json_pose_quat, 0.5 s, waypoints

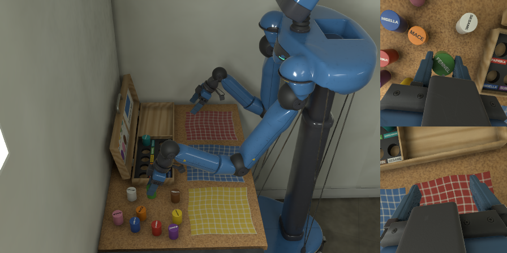R 436 -251 959, 57 0 -82, 0 -100 0, 94. L 632 309 930, 37 0 -93, 0 -100 0, 39. Base. Camera 513 1513 2154, -3 -80 -60, -100 3 1
{"right": {"position": [0.436, -0.251, 0.959], "rotation": [0.000, -0.954, -0.001, -0.298], "gripper": 0.094}, "left": {"position": [0.632, 0.309, 0.930], "rotation": [0.000, 0.982, -0.002, 0.190], "gripper": 0.039}, "base": [0.000, 0.000, 0.000]}

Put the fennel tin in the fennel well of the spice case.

{"left": {"position": [0.658, 0.116, 0.941], "gripper": 0.034}}
